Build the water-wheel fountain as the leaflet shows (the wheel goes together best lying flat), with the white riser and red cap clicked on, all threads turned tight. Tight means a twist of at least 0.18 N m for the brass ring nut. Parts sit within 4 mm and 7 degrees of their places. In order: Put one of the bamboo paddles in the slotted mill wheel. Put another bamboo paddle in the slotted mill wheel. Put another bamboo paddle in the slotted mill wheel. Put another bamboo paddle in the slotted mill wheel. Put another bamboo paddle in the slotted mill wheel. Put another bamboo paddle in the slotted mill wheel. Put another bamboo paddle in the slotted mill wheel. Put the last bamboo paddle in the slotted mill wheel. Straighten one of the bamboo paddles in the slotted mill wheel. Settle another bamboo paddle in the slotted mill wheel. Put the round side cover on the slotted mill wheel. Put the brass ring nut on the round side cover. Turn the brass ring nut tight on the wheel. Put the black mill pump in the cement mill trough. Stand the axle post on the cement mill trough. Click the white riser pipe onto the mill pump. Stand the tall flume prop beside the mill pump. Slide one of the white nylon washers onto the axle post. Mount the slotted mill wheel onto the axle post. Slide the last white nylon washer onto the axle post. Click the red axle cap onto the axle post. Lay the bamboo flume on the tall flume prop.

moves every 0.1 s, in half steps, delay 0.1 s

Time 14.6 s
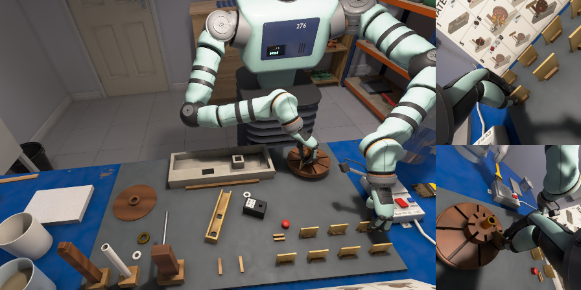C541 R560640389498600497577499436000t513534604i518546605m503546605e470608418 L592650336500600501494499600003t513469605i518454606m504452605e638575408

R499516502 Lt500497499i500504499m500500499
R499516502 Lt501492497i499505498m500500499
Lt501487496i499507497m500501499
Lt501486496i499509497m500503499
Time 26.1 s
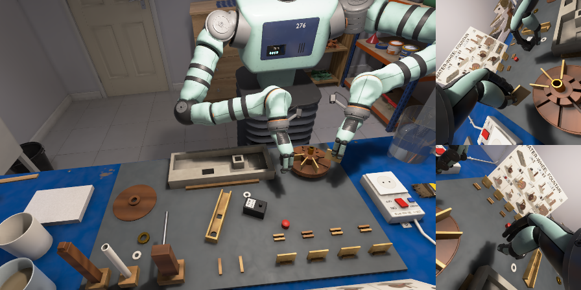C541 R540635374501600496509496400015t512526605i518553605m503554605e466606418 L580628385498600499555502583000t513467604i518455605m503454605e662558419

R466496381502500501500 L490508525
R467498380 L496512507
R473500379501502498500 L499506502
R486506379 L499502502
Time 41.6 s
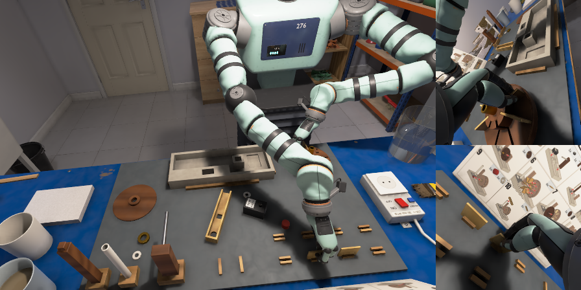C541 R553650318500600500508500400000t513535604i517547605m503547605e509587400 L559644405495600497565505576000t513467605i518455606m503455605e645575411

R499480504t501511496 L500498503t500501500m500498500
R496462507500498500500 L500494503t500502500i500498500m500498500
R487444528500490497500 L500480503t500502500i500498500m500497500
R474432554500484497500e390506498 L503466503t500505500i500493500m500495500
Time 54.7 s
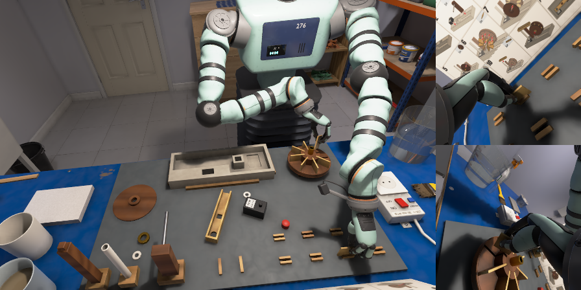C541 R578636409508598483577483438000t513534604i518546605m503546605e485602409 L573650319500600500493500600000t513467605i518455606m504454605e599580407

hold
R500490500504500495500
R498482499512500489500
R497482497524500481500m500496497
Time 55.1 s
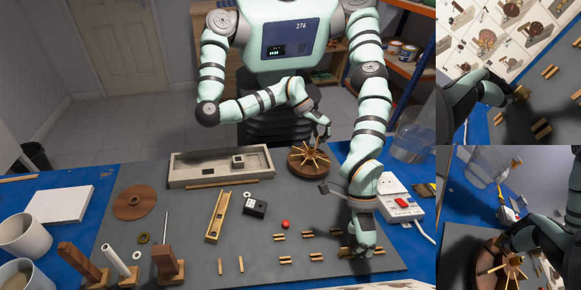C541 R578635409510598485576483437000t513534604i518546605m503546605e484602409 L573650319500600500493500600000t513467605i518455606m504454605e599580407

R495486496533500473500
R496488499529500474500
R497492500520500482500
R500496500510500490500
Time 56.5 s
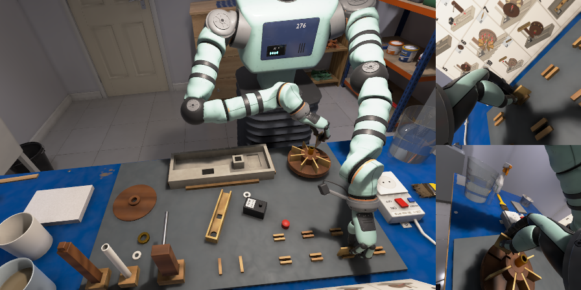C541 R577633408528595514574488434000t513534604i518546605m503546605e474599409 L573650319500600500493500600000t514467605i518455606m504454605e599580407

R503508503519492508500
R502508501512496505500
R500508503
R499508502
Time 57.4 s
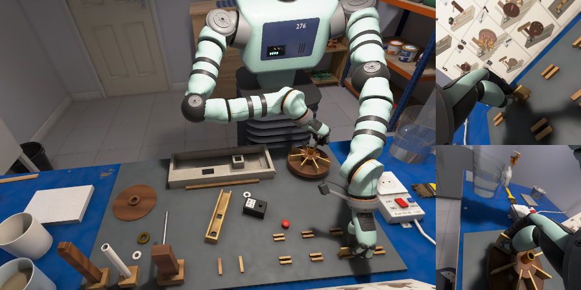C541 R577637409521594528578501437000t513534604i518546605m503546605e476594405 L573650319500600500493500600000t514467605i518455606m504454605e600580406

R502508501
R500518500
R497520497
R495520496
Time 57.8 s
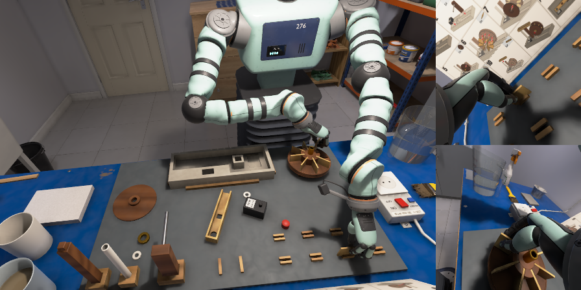C541 R577640409521594528578501437000t513534604i518546605m503546605e476596406 L573650319500600500493500600000t514467605i518455606m504454605e600580406

R496518499 Lt501489496
R497520500
R500518503
R502518504
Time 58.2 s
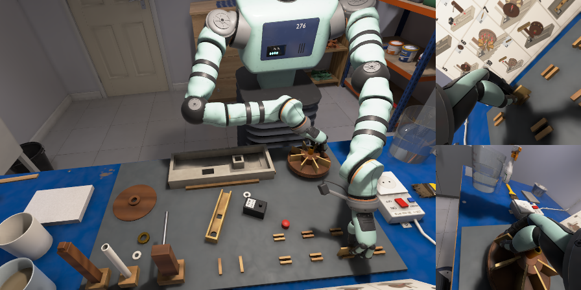C541 R576645408521594528578501437000t513534604i518546605m503546604e475598408 L573650319500600500493500600000t513467605i518455606m504454605e600580406

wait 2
Rm500497499
hold
Rt500508497i499495498m500498500
Rt500503499i500498499m500499500
Rt500499500i500501500m500501500
Rt500499500i500501500m500502500
R500502503t500498500i500502500m500503500
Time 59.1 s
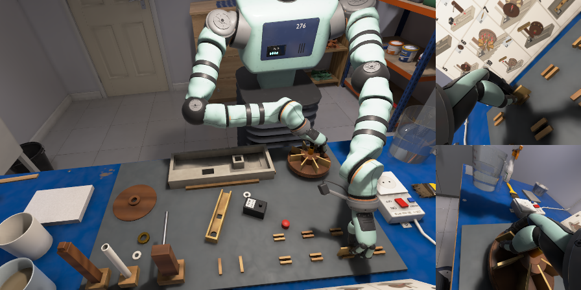C541 R577646408521594528578501437001t513532605i518547605m503546604e475599408 L573650319500600500493500600000t513467605i518455606m504454605e600580406

Rt500498500i500502500m500504501
Rt500494500i500506500m500508502
Rm500510503
Rm500512503
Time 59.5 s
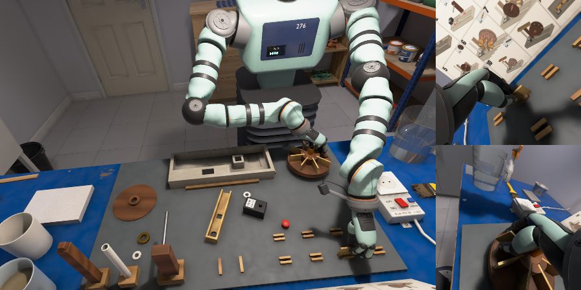C541 R576647408521594528578501437008t513528605i518551605m503548603e475599409 L573650319500600500493500600000t513467605i518455606m504454605e600580406

Rt500498500m500512503
Rm500511503
Rm500510504
R503500500500502503500m500510504 L502496504
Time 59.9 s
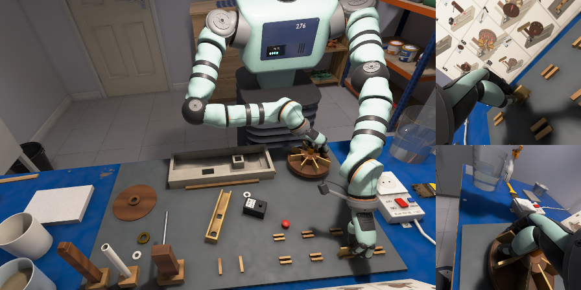C541 R576646408521594528578501437015t513526605i518553605m504554603e475599409 L573650319500600500493500600000t513467605i518455606m504454605e600580406

hold
R502500501500500500500
R502494501496500502500
R501486498492500504500m499509504
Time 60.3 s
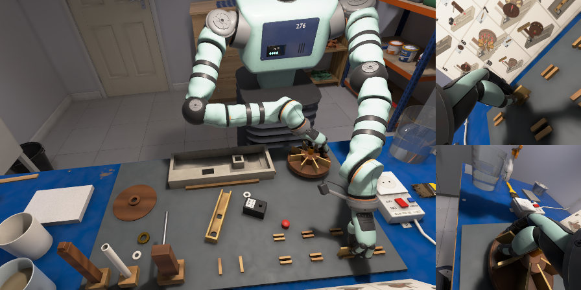C541 R576646408521594527577502437017t513525605i518553605m504556605e475599408 L573650319500600500493500600000t513467605i518455606m504454605e599580406

R501478498491502505500
R502474501491502505500m500496500
R500480503492502504500m500491498
R500490503495502503500m500491497
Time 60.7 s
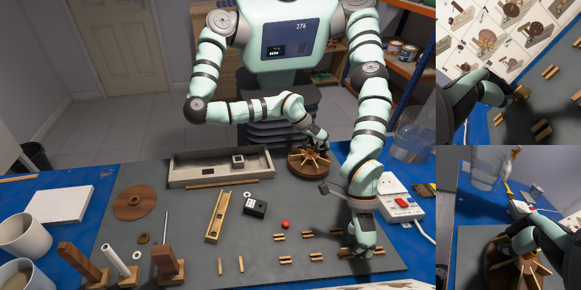C541 R576642407518596520577500436019t513525605i518553605m503561608e476598407 L573650319500600500493500600000t513467605i518455606m504454605e599580406

hold
R499496502499500502500
hold
R502498501
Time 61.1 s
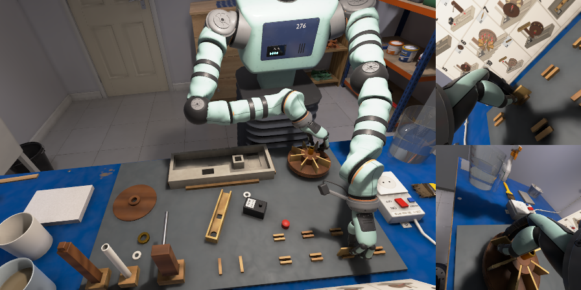C541 R576642407516597519576500435016t513525605i518553605m503554605e477597407 L573650319500600500493500600000t513467605i518455606m504454605e599580406

Rt500503500i500497500m500497500
Rt500505500i500495500m500495500
Rt500505500i500495500
Rt500505500i500495500m500495500
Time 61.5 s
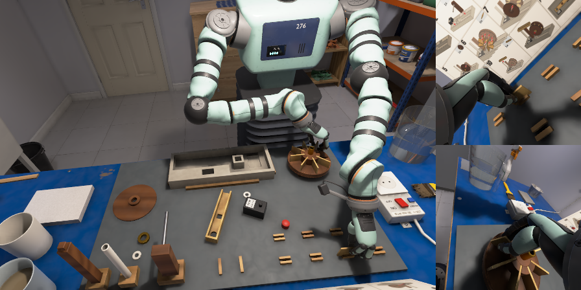C541 R576642407516597519576500435009t513528605i518550605m503551605e477597407 L573650319500600500493500600000t513467605i518455606m504454605e599580406

Rt500505500i500495500m500495500
Rt500505500i500494500m500495500
Rt500503500i500497500m500495500
Rt500504498i500497498m500499499
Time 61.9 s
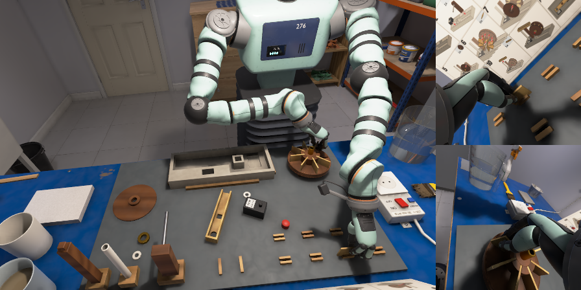C541 R576642407516597519576500435001t513532605i518546606m503546606e477597407 L573650319500600500493500600000t513467605i518455606m504454605e599580406

R500498503500502500500t501509496i499495497m501499498
Rt501513495i499493497m501498498
R500496503500498500500
R500488503t501511496m500496498
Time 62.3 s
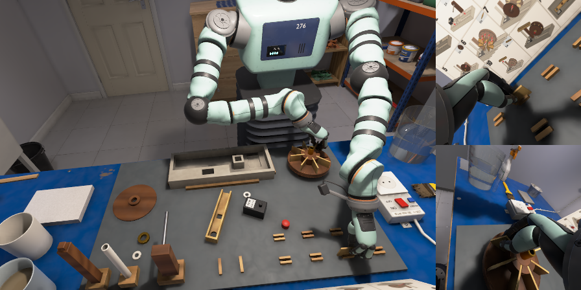C541 R576642407516597519576500435000t513533604i518545606m504546605e477598407 L573650319500600500493500600000t513467605i518455606m504454605e599580406

R500478503499500502500i499492497
R503470505491500508500
R508468509483500514500
R510468513476500519500
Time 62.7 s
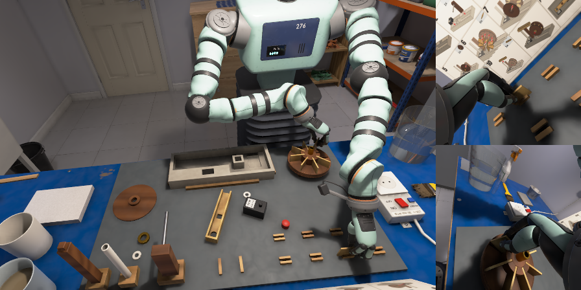C541 R576637408512598514576500435000t513533604i517545606m504546605e478595405 L573650319500600500493500600000t513467605i518455606m504454605e599580406

R511468515475500521500
R508474509483500514500
R502482504
R499486502
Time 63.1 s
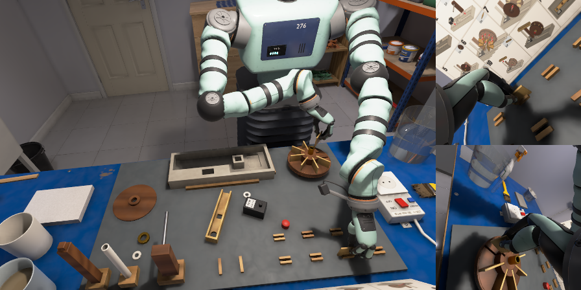C541 R578632409501600500576499435000t513534604i517545606m504546605e488591401 L573650319500600500493500600000t513467605i518455606m504454605e599580406

R499488502
R499492502
hold
hold
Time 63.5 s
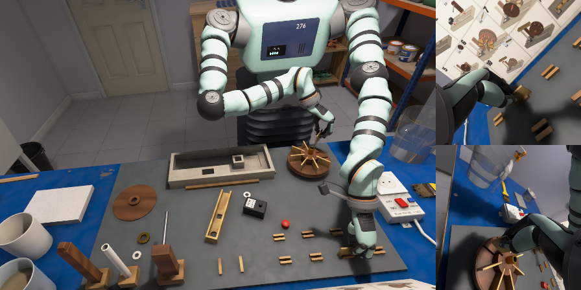C541 R577630409501600500576499435000t513534604i517545606m504546605e488590400 L573650319500600500493500600000t513467605i518455606m504454605e599580406

R500500503492502501500
R502504504482504500500
R502510507474506500500
R502514507470506499500
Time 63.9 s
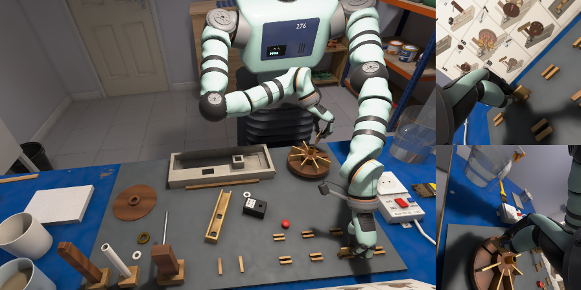C541 R577631409501600491575493434000t513534604i517545606m504546605e490591401 L573650319500600500493500600000t513467605i518455606m504454605e599580406

R502514507474504500500e517520511
R502514507482504500500e514514509
R502512504490502500500e508508506
R500510503
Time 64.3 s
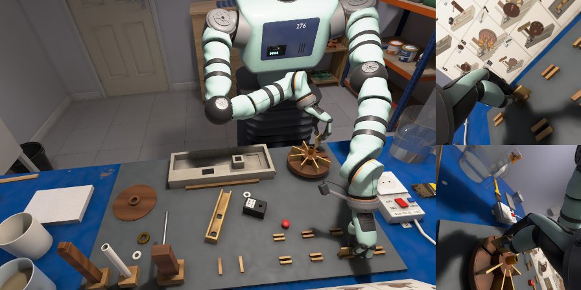C541 R578635409500597474573482434000t513534604i517545606m504546605e493597404 L573650319500600500493500600000t513467605i518455606m504454605e599580407

hold
hold
hold
R500488500504500498500
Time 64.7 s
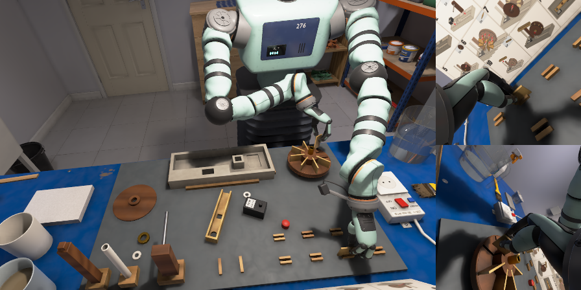C541 R578636409501596474573481434000t513534604i517545606m504546605e493597404 L573650319500600500493500600000t513467605i518455606m504454605e598580407

R498478499508500494500
R497478500512500489500
R499484502513500487500
R500492500510500490500
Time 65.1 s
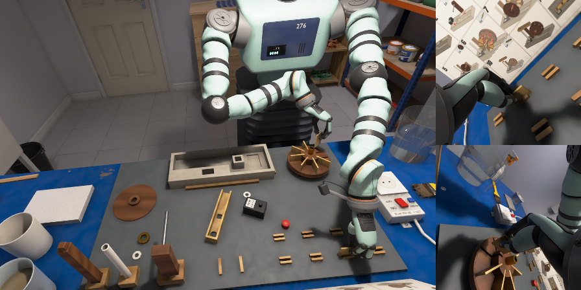C541 R578632409506598480571482432000t513534604i517545606m504546605e491596403 L573650319500600500493500600000t513467605i518455606m504454605e598580407

R499496502
hold
hold
hold
R502496501509498502500
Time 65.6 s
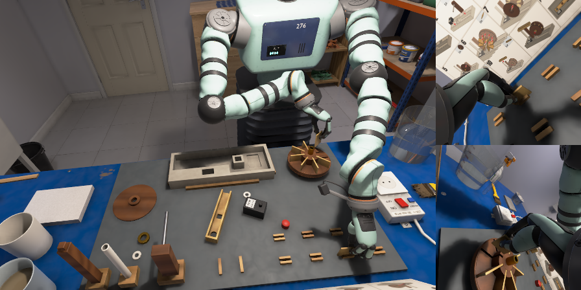C541 R577632409509598484571482432000t513534604i517545606m504546605e488595403 L573650319500600500493500600000t513467605i518455606m504454605e598580407

R503494500517494504500t501510497m500497499
R501494498525488508500e492460481
R500494500529486509500
R501494498526488506500
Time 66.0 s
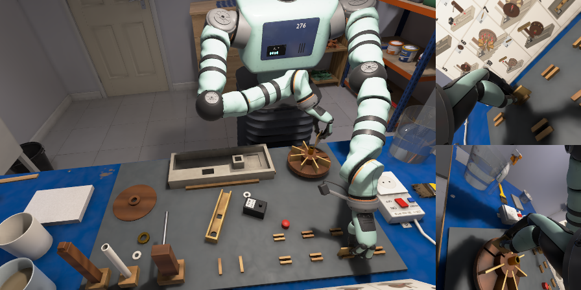C541 R578632409505600499576495435000t513534604i517545606m503546605e487591401 L573650319500600500493500600000t513467605i518455606m504454605e598580407

R501498498520490504500
R500504500510494503500
R500508503
hold
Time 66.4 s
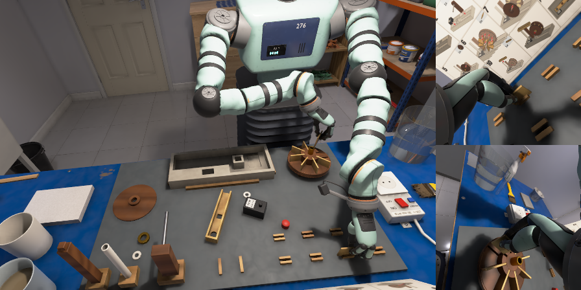C541 R578632409502599511579505440000t513534605i517545606m503546605e486586399 L573650319500600500493500600000t513467605i518455606m504454605e598580407

hold
hold
R500508500
R498520499
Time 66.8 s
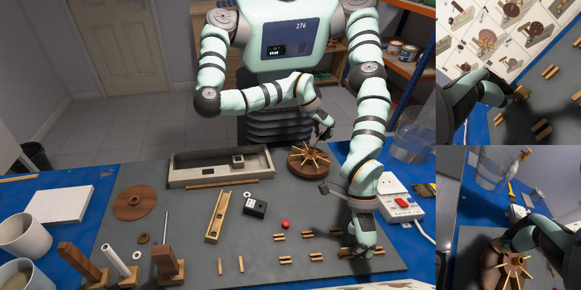C541 R578633409502599511579505439000t513534605i517545606m503546605e486587399 L573650319500600500493500600000t513467605i518455606m504454605e598580407

R496522499
R494520498
R497518497
R500518500
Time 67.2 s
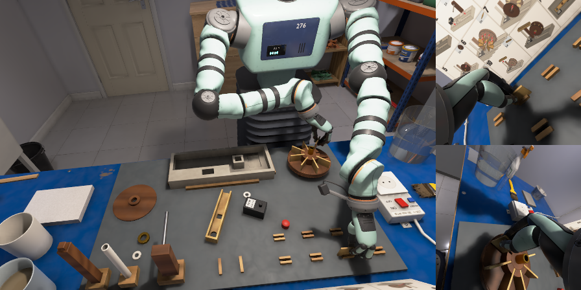C541 R577638408502599511579505439000t513533605i517545606m503546605e485590401 L573650319500600500493500600000t513467605i518455606m504454605e598580407

R502516501
R500514503
R500508503
hold
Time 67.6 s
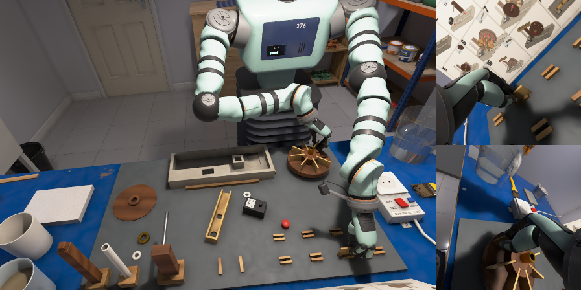C541 R577642408502599511579505439000t513533605i517545606m503546605e485592402 L573650319500600500493500600000t513467605i518455606m504454605e598580407

hold
R500496503t501508497i500494497m500498499 L502478507
Rt500503499i500498499m500499500 L507464511
R502494501t500499500i500501500m500501500 L524464530
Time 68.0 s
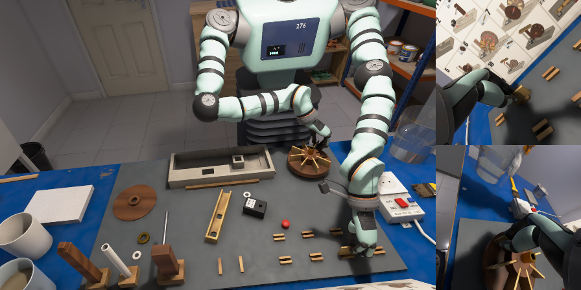C541 R577642408502599511579505439000t513533605i517545605m503546605e485592402 L573647319500600500493500600000t513467605i518455606m504454605e601578406

Rt500499500i500501500m500502500 L539470553e609440484
R500488503t500498500i500502500m500502500 L554474570499500502500
R500474503t500498500i500502500m500503500 L568476587
R496452502500504500500t500495500i500506500m500506500 L572476601500500500500
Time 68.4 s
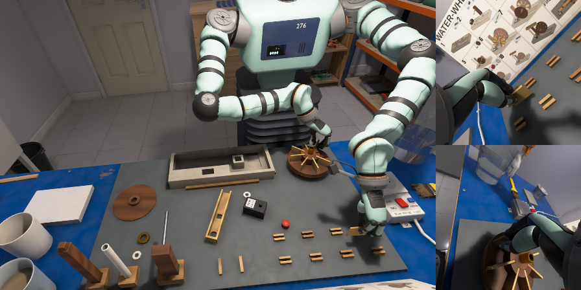C541 R577641408502599511579505439004t512531605i517548605m503548605e485592402 L582642330500600498493502600000t513467605i518456606m504454605e624566403

R484422497499510502500t500494500i500506500 L567476610
R463418488499516502500 L556474614502500501500e590462538
R424444473497522503500 L539472620
R393474463496524502500 L518472623501500498500
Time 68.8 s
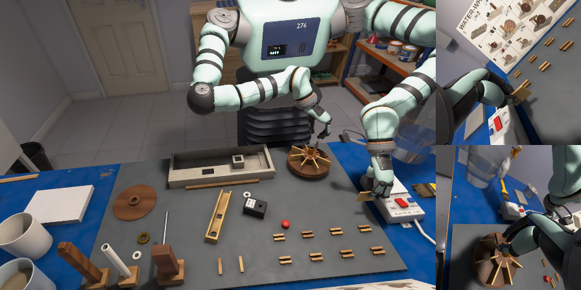C541 R571626406503600510573505432015t512525605i517553605m503553605e482583399 L596636354499600496493504600000t513467605i518456606m504454605e648556410

R379492458496524502500 L495472626501500498500
R376498455497526503500e389466541 L475472622500498500500e514488511
R378498456496526505500 L456472616e483492489
R378498456496526505500 L442474608e460502473
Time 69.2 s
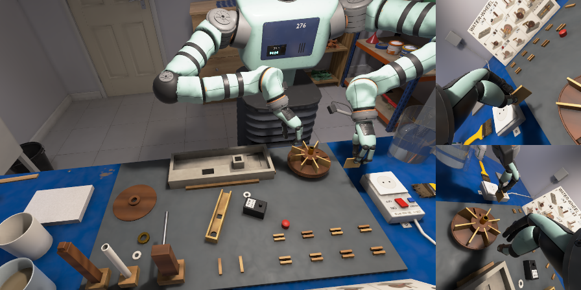C541 R545624396503600506559503419016t512525605i517554606m503553605e458576405 L594631381499600495492505600000t513467605i518456606m504454605e658553416

R378500456496524505500 L439478600500500500500e444508464
R381502456495524503500 L448488579e440512466
R381504456496526502500 L472502544
R382508457497526503500 L490512518
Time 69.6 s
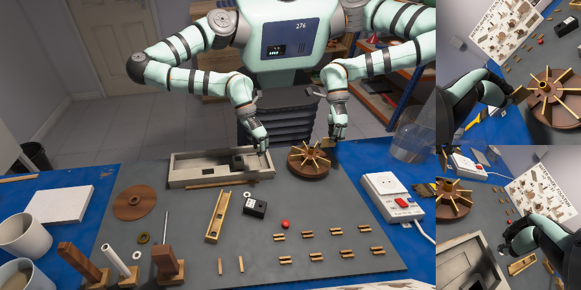C541 R518625386502600503543502410016t512525605i517554606m503553605e438567420 L582627399499600494492505600000t513467605i518456606m504454605e648554410

R390512461496524505500 L499512504
R406510466495520503500 L502506501
R434506477496514502500 L502502501
R462504487499508502500 L502500501
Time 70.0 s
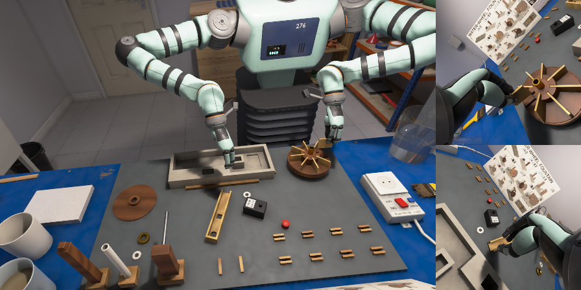C541 R497627378501600501529500404016t512525605i517554606m503553605e428559434 L581630400499600495492505600000t513467605i518456606m504454605e646556409

R484500494
hold
hold
hold
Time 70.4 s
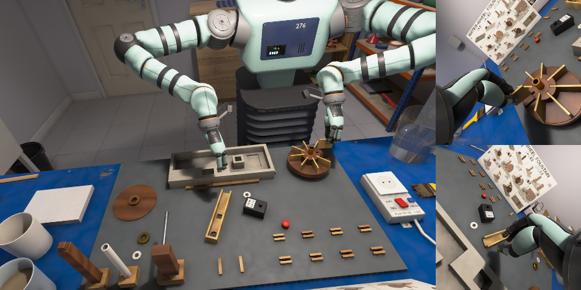C541 R492628376500600500525500403016t512525605i517554606m503553605e427558436 L581630400499600495492505600000t513467605i518456606m504454605e646557409

hold
hold
L502498501
hold
L502498501
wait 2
L503504500500496500500
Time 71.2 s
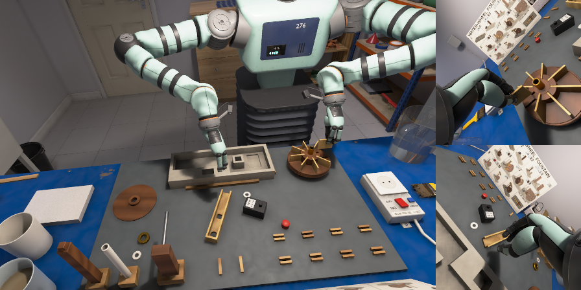C541 R492628376500600500525500403016t512525605i517554606m503553605e427558436 L581630400499600495492505600000t513467605i518456606m504454605e646557409

L503510497500494500500
L503512497500494500500
L503512500
L502510501
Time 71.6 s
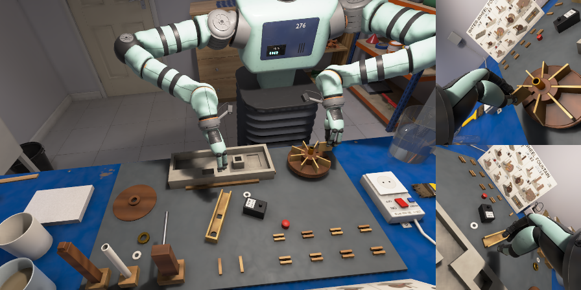C541 R492628376500600500525500403016t512525605i517554606m503553605e427558436 L582633399499600495488505599000t513467605i518456606m504454605e645558408

L502508501499500502500
hold
hold
hold
